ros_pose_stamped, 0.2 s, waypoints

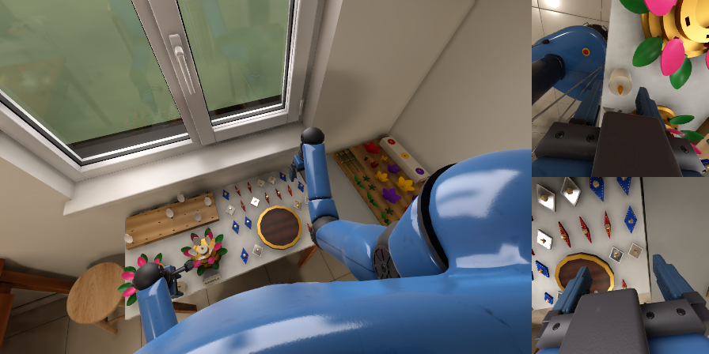R 523 -341 964, 0 0 -100, 0 -100 0, 94. L 290 257 840, 0 -1 -100, 100 1 0, 52. Base. Camera 97 -23 1705, 52 -18 -83, -33 -94 0
right_pose: {position: {x: 0.5233, y: -0.3409, z: 0.9639}, orientation: {x: -1.000, y: 0.000, z: 0.000, w: 0.000}}
right_gripper: {position: 0.0940}
left_pose: {position: {x: 0.2903, y: 0.2565, z: 0.8397}, orientation: {x: 0.703, y: 0.711, z: -0.003, w: 0.002}}
left_gripper: {position: 0.0522}
base: {forward: 0.0000, left: 0.0000, turn_left: 0.000}

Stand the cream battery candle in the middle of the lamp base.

right_pose: {position: {x: 0.5235, y: -0.3409, z: 0.9637}, orientation: {x: -1.000, y: 0.000, z: 0.000, w: 0.000}}
left_pose: {position: {x: 0.2904, y: 0.2565, z: 0.8205}, orientation: {x: 0.703, y: 0.711, z: -0.001, w: 0.002}}
left_gripper: {position: 0.0492}
